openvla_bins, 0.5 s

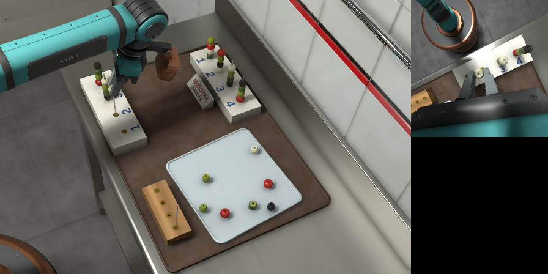R -223 -122 1323, -40 62 67, -22 -78 59, 19. Camera 1132, 5 -61 -79

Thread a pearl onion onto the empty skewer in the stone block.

125 155 165 128 128 128 42
